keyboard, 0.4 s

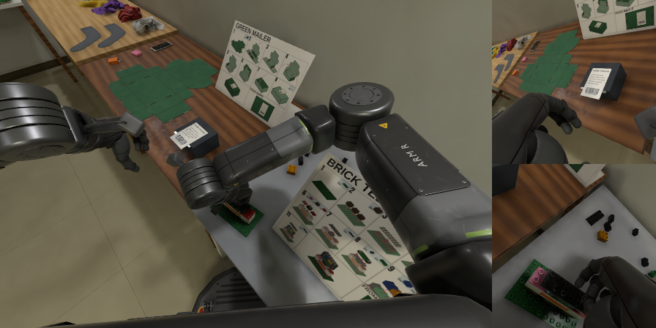R -48 512 238, -12 98 -14, 62 18 76, 39, tips 18 12 116, 16 87 120, 6 44 90, -10 40 66, -22 39 60. L -243 354 277, 0 100 0, 8 0 -100, 44, tips 15 -17 124, 24 -76 125, 6 -76 125, -10 -40 66, -22 -40 59. Base. Camera 635, 0 81 59, 100 0 0

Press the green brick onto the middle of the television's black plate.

R> z57 thumb -5 -15 2 index 5 11 -1 middle 1 52 19
